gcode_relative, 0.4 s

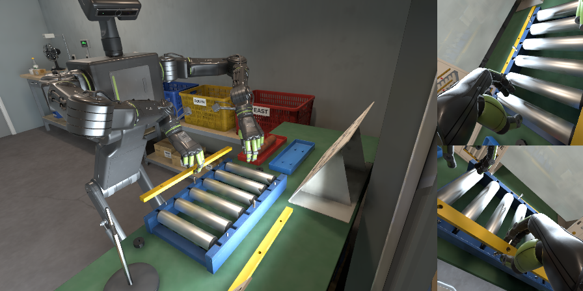R 366 -1 123, -1 0 -100, 100 0 -1, 17, tips 15 30 125, 23 61 125, 6 61 124, -10 43 56, -22 41 51. L 480 169 130, 1 1 -100, -79 61 0, 43, tips 15 -18 124, 24 -76 125, 7 -76 126, -10 -40 66, -21 -39 60. Base. Camera 916 -529 562, -57 70 -43, 79 61 -6

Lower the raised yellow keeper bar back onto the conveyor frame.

T1 G91 G1 X-0.6 Y0.5 Z-4.5 A0.0 B0.0 C0.0 S1.9
T2 G91 G1 X-1.1 Y45.2 Z3.4 A-0.2 B-0.1 C16.4 S43.4
